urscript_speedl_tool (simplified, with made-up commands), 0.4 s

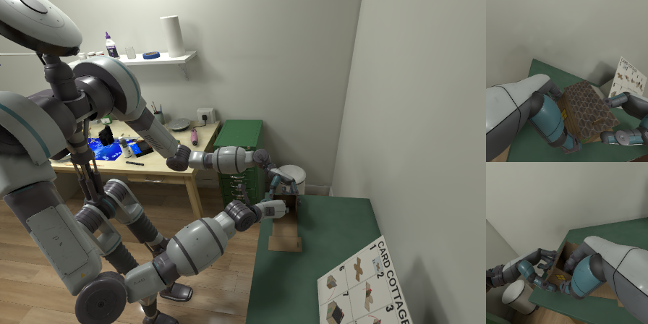R 67 774 764, 7 65 76, 99 2 -11, 16, tips 21 40 153, 30 76 154, 6 76 155. L 121 810 818, -13 47 -87, -99 0 15, 69, tips 22 0 153, 21 -123 155, 8 -55 79. Camera 1651, -5 58 82, 100 8 0

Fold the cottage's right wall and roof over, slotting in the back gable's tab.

right: speedl(in_tool([-0.029, -0.013, -0.116, -0.19, 0.10, 0.10]), a=5)
right: rq_move(222)
right: set_thumb([0.000, 0.000, 0.000])
right: set_index([0.000, 0.000, 0.000])
right: set_middle([0.000, 0.000, 0.000])
left: speedl(in_tool([0.002, 0.002, 0.001, -0.10, 0.00, 0.05]), a=5)
left: rq_move(141)
left: set_thumb([0.000, 0.000, 0.000])
left: set_index([0.000, 0.000, 0.000])
left: set_middle([0.000, 0.000, 0.000])
